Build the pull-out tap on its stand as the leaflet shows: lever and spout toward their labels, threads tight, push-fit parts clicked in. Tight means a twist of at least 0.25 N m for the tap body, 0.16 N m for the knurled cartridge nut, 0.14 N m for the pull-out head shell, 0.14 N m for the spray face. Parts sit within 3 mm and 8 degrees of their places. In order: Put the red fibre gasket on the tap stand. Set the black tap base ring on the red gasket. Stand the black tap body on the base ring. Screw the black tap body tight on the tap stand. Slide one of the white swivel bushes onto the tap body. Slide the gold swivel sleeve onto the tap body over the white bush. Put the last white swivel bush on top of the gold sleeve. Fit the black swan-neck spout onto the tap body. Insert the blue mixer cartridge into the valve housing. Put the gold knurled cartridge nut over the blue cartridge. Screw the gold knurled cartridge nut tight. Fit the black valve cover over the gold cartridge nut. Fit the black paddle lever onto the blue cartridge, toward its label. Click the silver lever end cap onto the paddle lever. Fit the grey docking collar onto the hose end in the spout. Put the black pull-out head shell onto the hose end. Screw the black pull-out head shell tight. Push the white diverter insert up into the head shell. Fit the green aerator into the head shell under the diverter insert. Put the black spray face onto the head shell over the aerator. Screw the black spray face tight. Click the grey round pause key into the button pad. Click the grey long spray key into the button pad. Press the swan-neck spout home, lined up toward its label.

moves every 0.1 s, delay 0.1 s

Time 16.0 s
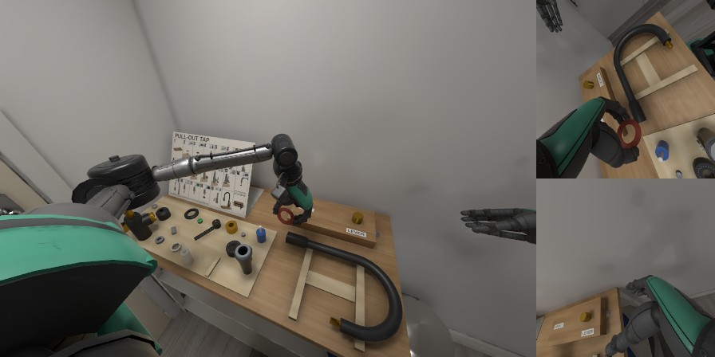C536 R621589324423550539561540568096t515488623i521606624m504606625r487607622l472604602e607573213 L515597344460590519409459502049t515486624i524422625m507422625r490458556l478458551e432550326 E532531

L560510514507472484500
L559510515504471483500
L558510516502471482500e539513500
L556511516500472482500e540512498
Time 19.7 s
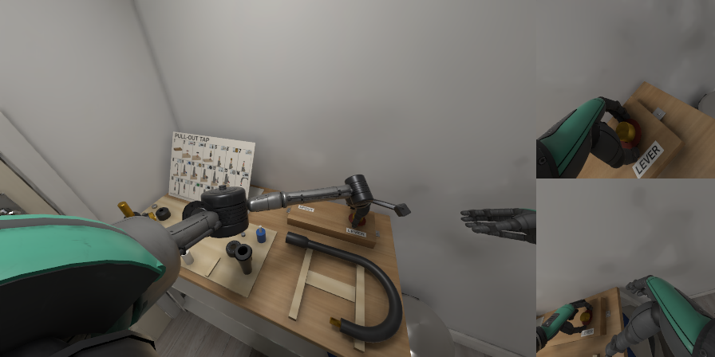C536 R621589324423550539561540568096t515488623i521606624m504606625r487607622l472604602e607573213 L572619357500600500439500421053t515488624i524420625m507419625r490457556l478458551e473567320 E532531

L499482500t500505500i500495500m500495500r500501501l500501501
L500479500t500507500i500492500m500493500r500502504
L500480500t500505500l501502505
L500482500r500501507l501501504
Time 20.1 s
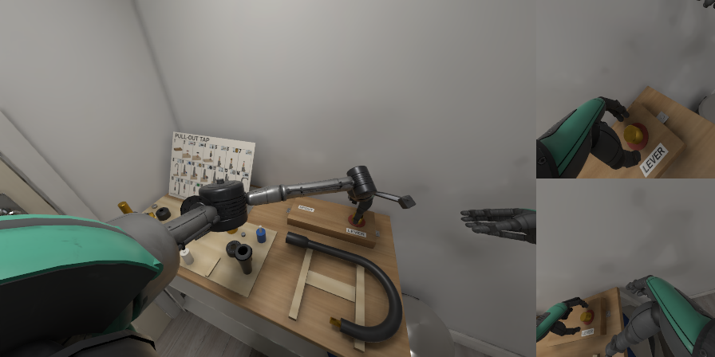C536 R621589324423550539561540568096t515488623i521606624m504606625r487607622l472604602e607573213 L572612357500600501439500421065t515493624i524414625m507414625r490459559l478459552e473564322 E532531

L500488500m499499500l501502504
Lr500500504l500501504
Lr500500502l500500504
Ll500500502
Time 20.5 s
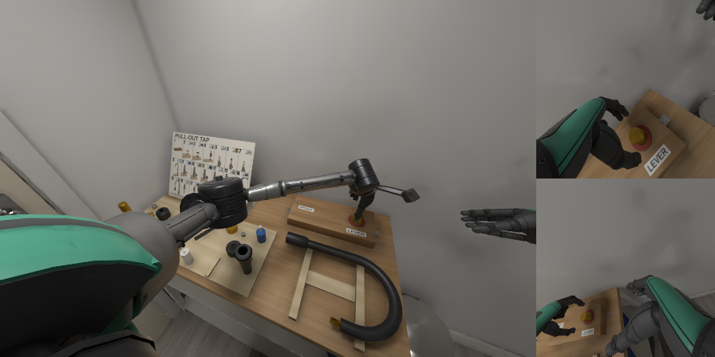C536 R621589324423550539561540568096t515488623i521606624m504606625r487607622l472604602e607573213 L572608357500600501439500421068t515495624i524412625m506412625r490460565l478461558e473562322 E532531

Lr500500501
Lt500502500i499497500m500505499
Lt500507501i496491501m499522490
Lt500513500i493486500m499537472
Lt500514498i493487498m500535460
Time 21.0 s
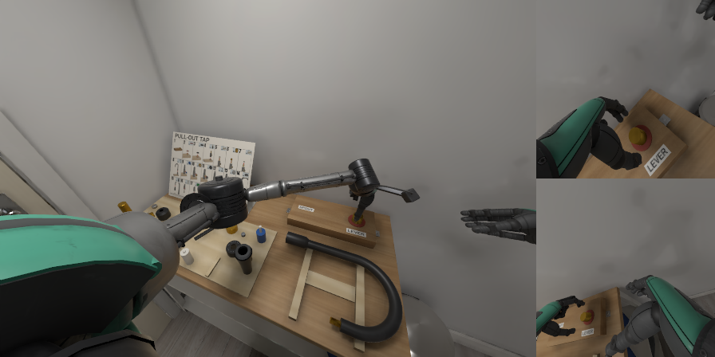C536 R621589324423550539561540568096t515488623i521606624m504606625r487607622l472604602e607573213 L572608357500600501439500421068t515500625i521404626m505429619r490460566l478461559e473562322 E532531

Lm501519463
hold
hold
Lm500500497
